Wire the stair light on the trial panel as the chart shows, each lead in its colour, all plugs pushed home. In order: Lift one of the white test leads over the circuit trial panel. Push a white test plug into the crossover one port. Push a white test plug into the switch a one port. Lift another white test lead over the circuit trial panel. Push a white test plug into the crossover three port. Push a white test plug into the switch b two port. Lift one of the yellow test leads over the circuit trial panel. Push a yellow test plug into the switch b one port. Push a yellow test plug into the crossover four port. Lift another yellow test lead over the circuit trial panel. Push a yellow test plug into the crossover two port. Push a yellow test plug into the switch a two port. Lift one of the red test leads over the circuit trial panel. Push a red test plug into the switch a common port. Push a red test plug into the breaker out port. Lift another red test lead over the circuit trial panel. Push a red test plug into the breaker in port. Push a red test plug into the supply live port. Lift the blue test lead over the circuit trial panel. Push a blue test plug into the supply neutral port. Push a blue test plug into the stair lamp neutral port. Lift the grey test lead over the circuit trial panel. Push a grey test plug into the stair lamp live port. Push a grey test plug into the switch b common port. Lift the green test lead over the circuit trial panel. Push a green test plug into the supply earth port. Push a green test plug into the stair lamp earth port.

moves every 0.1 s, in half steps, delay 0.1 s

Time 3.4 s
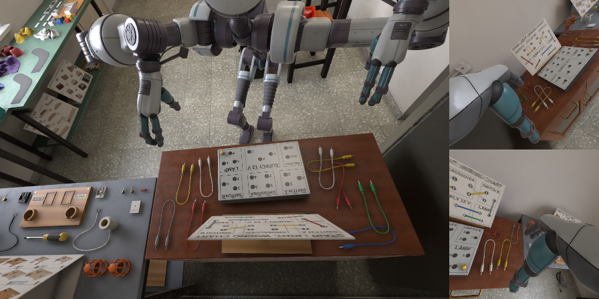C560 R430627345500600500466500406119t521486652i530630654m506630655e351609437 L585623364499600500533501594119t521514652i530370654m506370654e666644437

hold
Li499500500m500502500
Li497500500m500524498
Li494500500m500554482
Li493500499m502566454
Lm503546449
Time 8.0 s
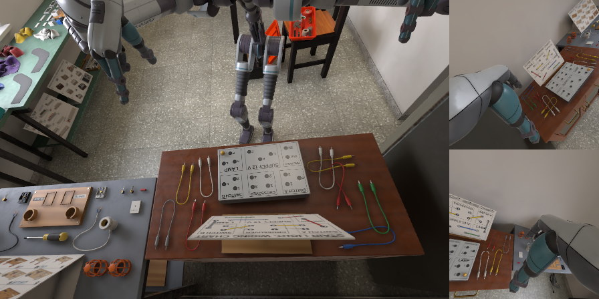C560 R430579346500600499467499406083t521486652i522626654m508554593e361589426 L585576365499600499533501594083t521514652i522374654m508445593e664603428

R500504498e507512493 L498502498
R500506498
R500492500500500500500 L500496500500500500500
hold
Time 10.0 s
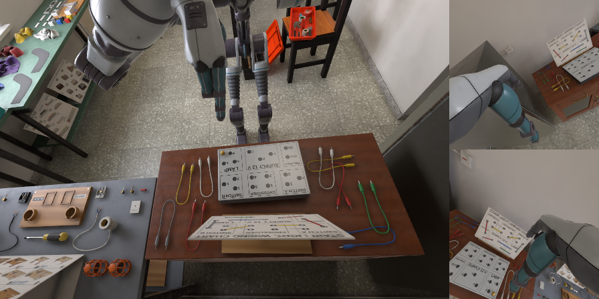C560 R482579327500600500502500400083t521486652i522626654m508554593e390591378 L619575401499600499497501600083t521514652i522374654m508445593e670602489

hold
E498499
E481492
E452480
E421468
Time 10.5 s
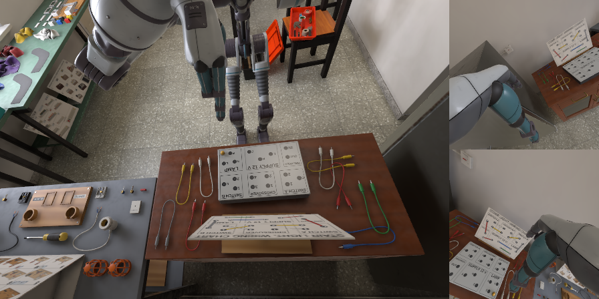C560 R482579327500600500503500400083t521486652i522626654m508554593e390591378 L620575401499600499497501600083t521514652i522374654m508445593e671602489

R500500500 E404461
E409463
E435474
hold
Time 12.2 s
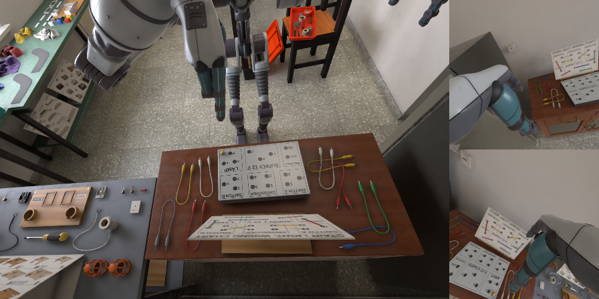C560 R482579327500600500503500400083t521486652i522626654m508554593e390591378 L602589387477597489476505597062t522499653i522389654m508445593e670605489

L440566431496472518500t500491498i501510490
L442566429500472514500t501490491i502510485
L444568429502470512500t502489484i502508485
L446570429502470510500t502491483i502508491
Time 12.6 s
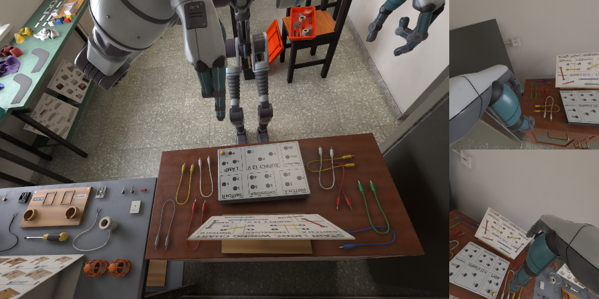C560 R482579327500600500503500400083t521486652i522626654m508554593e390591378 L589602372468593482457502590040t522486650i523404644m508445593e671594484

L450574429502472506500t501493489i502509497e480402418
L454576429502472504500t500492495i501510499
L456582431502474502500t500491499i501507500
L459582433502476500500t500492500i500505500
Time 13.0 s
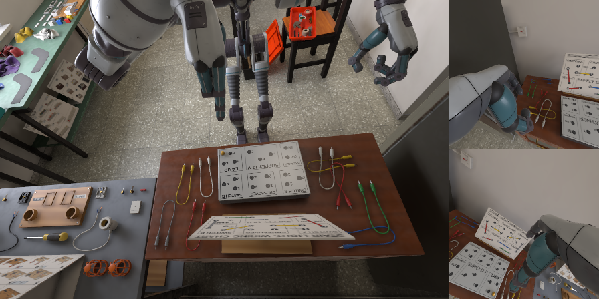C560 R482579327500600500503500400083t521486652i522626654m508554593e390591378 L578617358467592479440497580023t524474634i525415635m508445593e667574468

L461586435504476498500t500494500i500504500
L463588437504478496500t500494500
L465592439504480494500t501501499i501504499m500500499e433466374
L467594441504480492500t500503500i500501500m500501500e429484374
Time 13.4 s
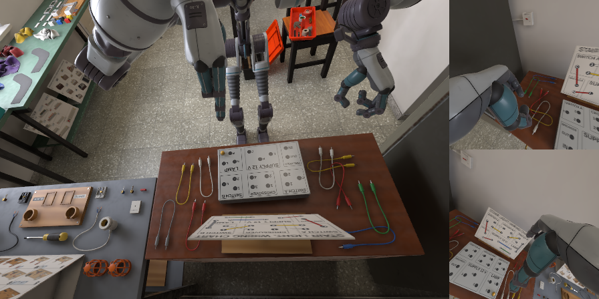C560 R482579327500600500503500400083t521486652i522626654m508554593e391591378 L571635344471593476427495569011t524465634i526421635m508445593e656559444

L471596441506482492500t500500499
L471596441506482490500t500496500m500500501
L471594443504482490500t500497500
L471596445504484490500t500495498i501505498m500500498
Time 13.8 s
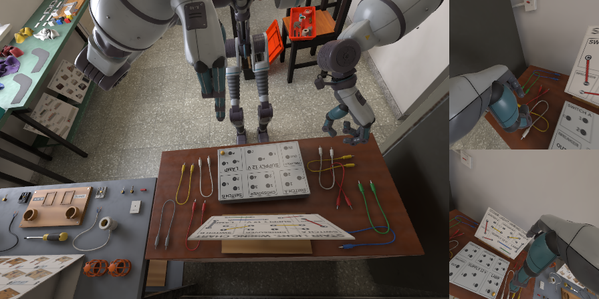C560 R482579327500600500503500400083t521486652i522626654m508554593e391591378 L565654332479595478419496558010t524465633i526422635m508446593e641557419

L473596447506484490500t499500500i500499500m500500499
L475598451506484490500t500499500i500501500e432568412
L481602462502488492500i500498501m500500501e454588431
L489606474502492496500e475600453
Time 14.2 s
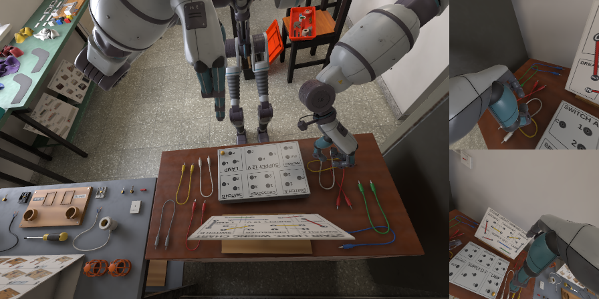C560 R482579327500600500503500400083t521486652i522626654m508554593e391591378 L559674321488597480412499548007t524462633i526423635m508446592e625565398

L496588488500496498500i500499500e491588474
L500558496e500560490
L502532502
hold
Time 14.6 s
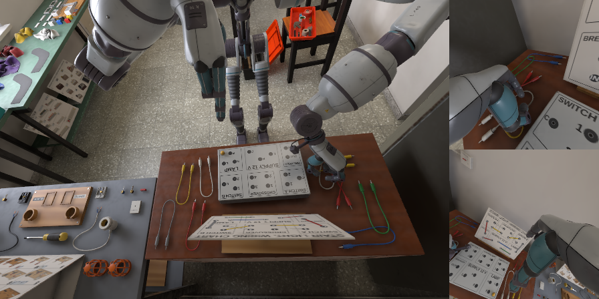C560 R482579327500600500503500400083t521486652i522626654m508554593e390591378 L558693317491598481411500545007t524462633i527422635m508446593e621582391

L500500500
hold
hold
L502504502500502500500
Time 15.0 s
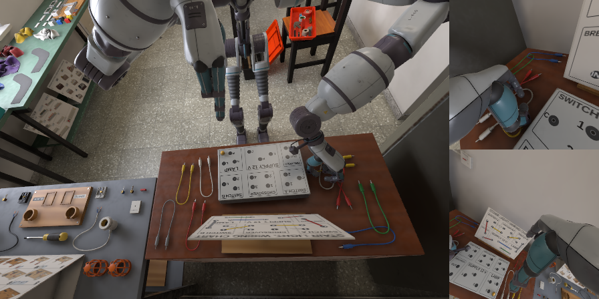C560 R482579327500600500503500400083t521486652i522626654m508554593e390591378 L558694317491598481411501545007t524462633i527422635m508446593e621583391

L502508504500504500500
L502510506500506500500
L502510506500506500500
L502510504500506500500
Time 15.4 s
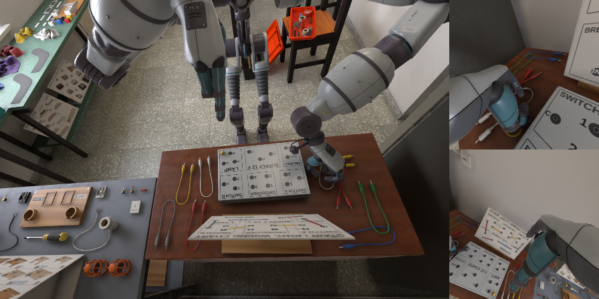C560 R482579327500600500503500400083t521486652i522626654m508554593e390591378 L558695318491598481412501547007t524462633i527422635m508446593e622583392

L502512500
L500512500
L500512500
L500512500
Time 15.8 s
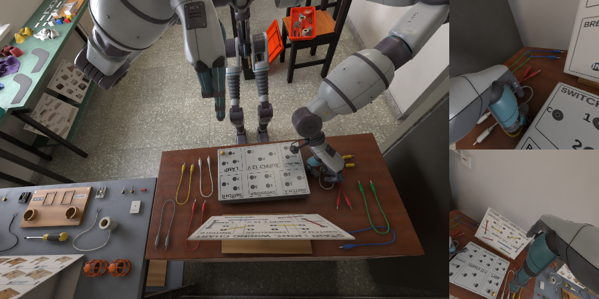C560 R482579327500600500503500400083t521486652i522626654m508554593e390591378 L559697318490598481413501549007t524462633i527422635m508446593e623584392

L500512500
L500512500
L500500500t500501501
hold
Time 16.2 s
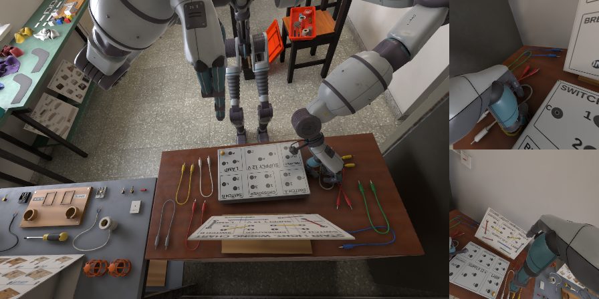C560 R482579327500600500503500400083t521486652i522626654m508554593e390591378 L559699318490598481413501549006t524461632i527422635m508446593e622585392

Lt499501502
Lt500500501
Lt500500501
hold
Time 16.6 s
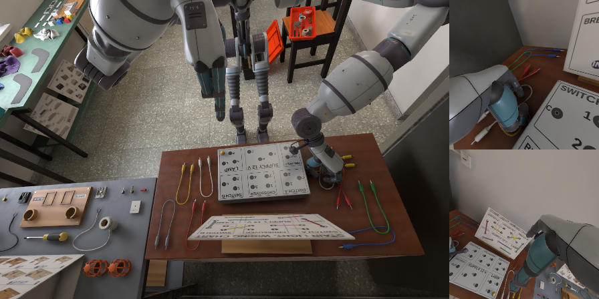C560 R482579327500600500503500400083t521486652i522626654m508554593e390591378 L559699318490598481413501549007t524461633i527422635m508446593e622585392

hold
Lt500498500i500503500
Lt500496500i500504500
Lt500496500i500505500
Lt500497500i501505500
Lt500497500i501505500
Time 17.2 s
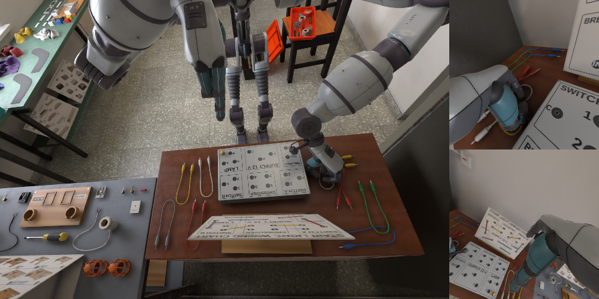C560 R482579327500600500503500400083t521486652i522626654m508554593e390591378 L559699318490598481413501549002t524458633i527426635m508446593e622585392

Li501505500
Lt499497500i500505500
Lt500497500i500505500
Lt500496501i501505500
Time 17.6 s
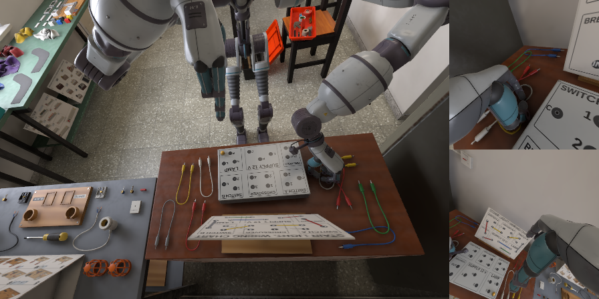C560 R482579327500600500503500400083t521486652i522626654m508554593e390591378 L559699318490598481413501549000t524455633i528432635m508446593e622585392

Li501504499
Lt500496500i501504499
Lt500496500
Lt500498499i500502498
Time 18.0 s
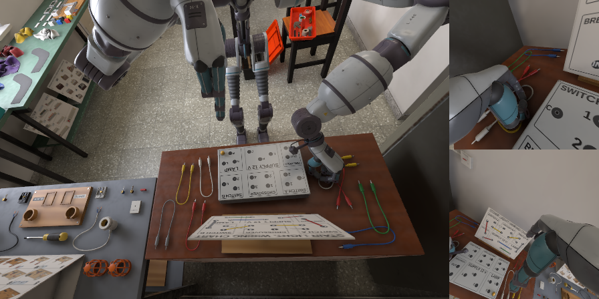C560 R482579327500600500503500400083t521486652i522626654m508554593e390591378 L559699318490598481413501549000t524452634i528435636m508446593e622585392

Lt501492496i501509495m500500497
Lt502486492i503514490m500501496
Lt503483491i504517489m500500496
Lm500500496
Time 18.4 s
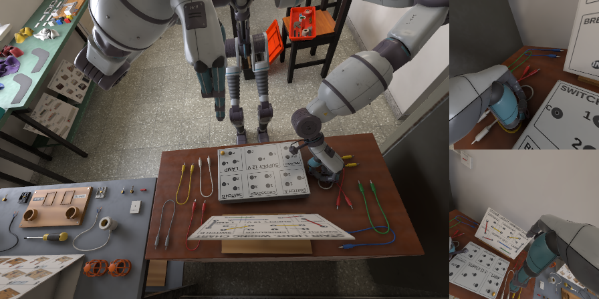C560 R482579327500600500503500400083t521486652i522626654m508554593e390591378 L559699318490598481413501549000t524452633i528435636m508446590e622585392

Lm500500496
Lm500500496
Lm500500496
L500502498m500500496
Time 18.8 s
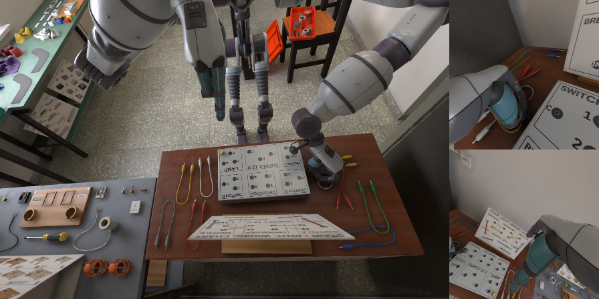C560 R482579327500600500503500400083t521486652i522626654m508554593e390591378 L559698318490598481413501549000t524452634i528436636m509446585e622585392

L500496498m500500496
L502488496m500499497
L502478492t502485492i503514490m500499498
L504468490t501489494i502511493m500499498
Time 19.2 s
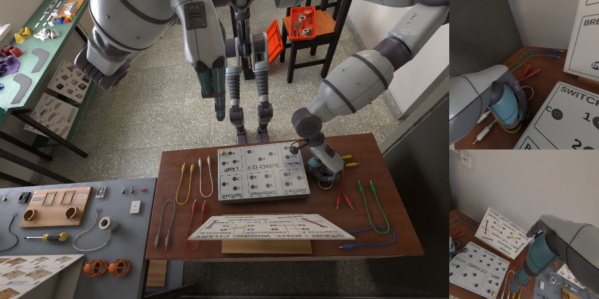C560 R482579327500600500503500400083t521486652i522626654m508554593e390591378 L559698318490598481413501549000t524452634i528436636m509446580e622584392

L504460486t501492495i502509494m500499498
L506452484
L506446482
L506438482
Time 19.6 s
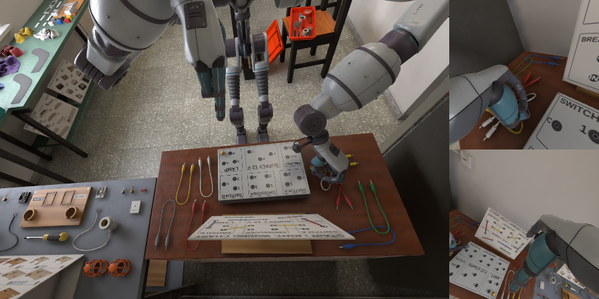C560 R482579327500600500503500400083t521486652i522626654m508554593e390591378 L560690315490598481413501549000t525452634i529436636m509444578e623580393

L506430480t501491496m500500501
L506424482
L506422484
L504422488e512468518
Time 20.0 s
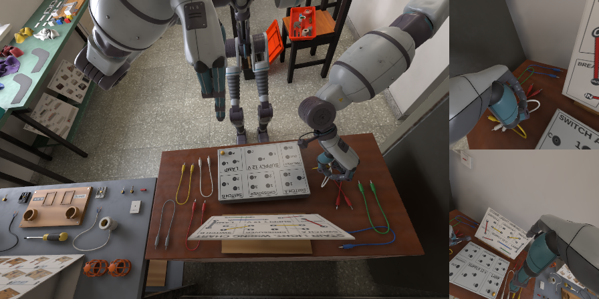C560 R482579327500600500503500400083t521486652i522626654m508554593e390591378 L561676311490598481413501549000t524452634i528436636m509444578e625572396

L502420490
L502420494
L500420500
L500420504
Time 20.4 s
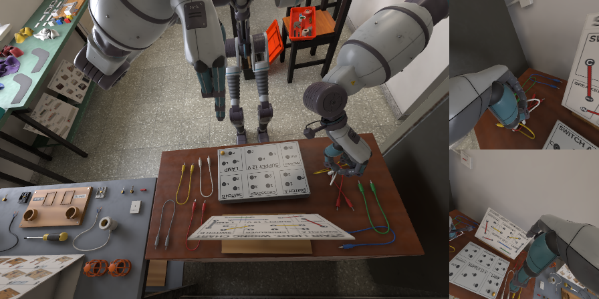C560 R482579327500600500503500400083t521486652i522626654m508554593e390590378 L562659309490598481413501549000t524452634i528436636m509444579e627565400

L498424506
L498434506e506476516
L498444506500498500500
L500452504
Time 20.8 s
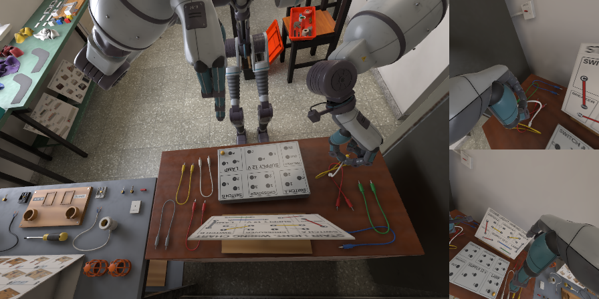C560 R482579327500600500503500400083t521486652i522626654m508554593e390591378 L561643311490598481413501549000t524452634i528436636m509444579e628558404

L498456502
L498468504
L498476504
L500484502
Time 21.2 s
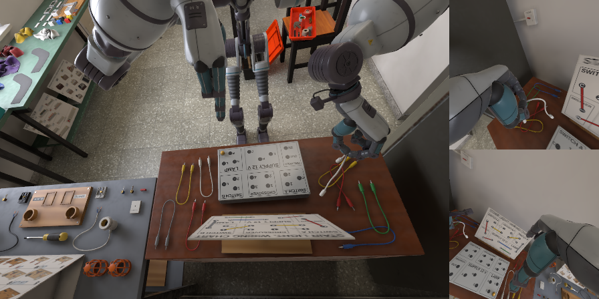C560 R482579327500600500503500400083t521486652i522626654m508554593e390591378 L561635312490598481413501549000t524452634i528436636m509444579e629554406

L500492500
hold
hold
hold
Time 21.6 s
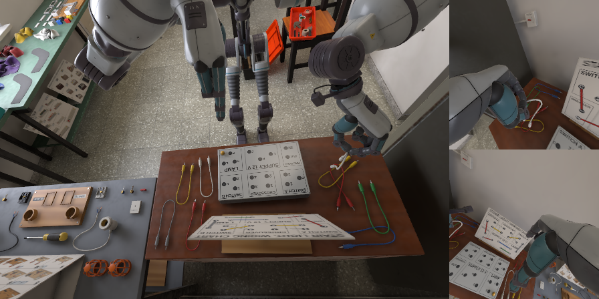C560 R482579327500600500503500400083t521486652i522626654m508554593e390591378 L561633312490598481413501549000t524452634i528436636m509444579e629553407

hold
hold
hold
hold
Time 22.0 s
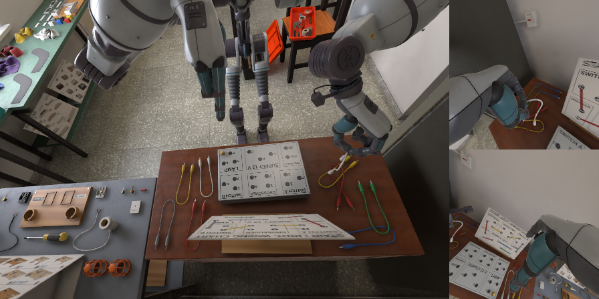C560 R482579327500600500503500400083t521486652i522626654m508554593e390591378 L561633312490598481413501549000t524452634i528436636m509444579e629553407

hold
hold
hold
hold
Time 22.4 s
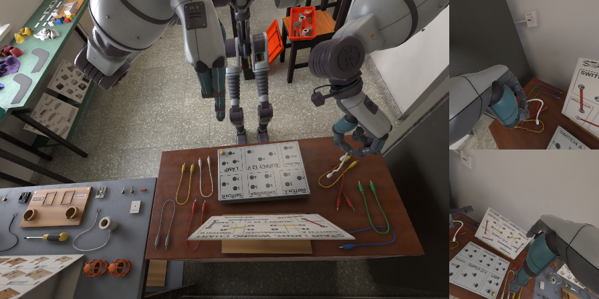C560 R482579327500600500503500400083t521486652i522626654m508554593e390591378 L561633312490598481413501549000t524452634i528436636m509444579e629553407

hold
hold
hold
hold
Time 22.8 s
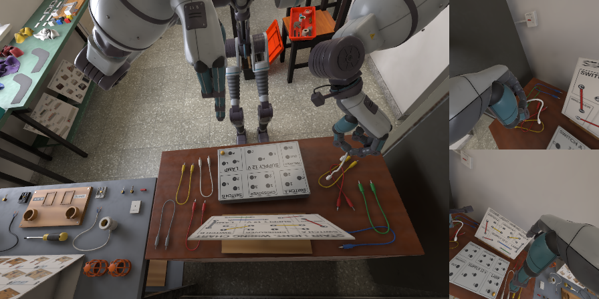C560 R482579327500600500503500400083t521486652i522626654m508554593e390591378 L561633312490598481413501549000t524452634i528436636m509444579e629553407

hold
hold
hold
hold
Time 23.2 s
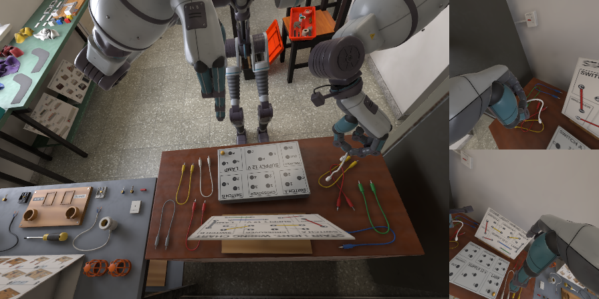C560 R482579327500600500503500400083t521486652i522626654m508554593e390591378 L561633312490598481413501549000t524452634i528436636m509444579e629553407

hold
hold
hold
hold
